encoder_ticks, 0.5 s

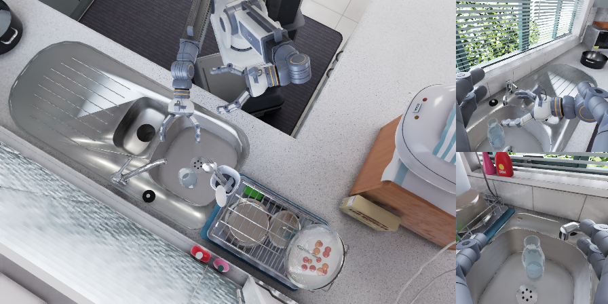R joints -62 95 176 19 -28 70, 403 569 371, 30 88 -37, 95 -32 0, 108, tips 0 -63 146, 12 62 147, -12 62 147. L joints 98 124 34 87 -107 32, 239 525 615, 97 -8 -21, -8 -100 0, 109, tips 0 64 146, 12 -62 147, -12 -62 147. Torso joints 645. Camera 321 920 1545, -6 -21 -98, -96 26 0
1344,3126,176,2259,1728,2845,108,0,-63,146,12,62,147,-12,62,147,3158,3458,34,3033,833,2416,109,0,64,146,12,-62,147,-12,-62,147,645

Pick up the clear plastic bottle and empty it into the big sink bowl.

1344,3120,175,2264,1733,2840,109,0,-63,146,12,63,146,-12,63,146,3158,3453,31,3032,833,2410,109,0,64,145,12,-63,146,-12,-63,146,598
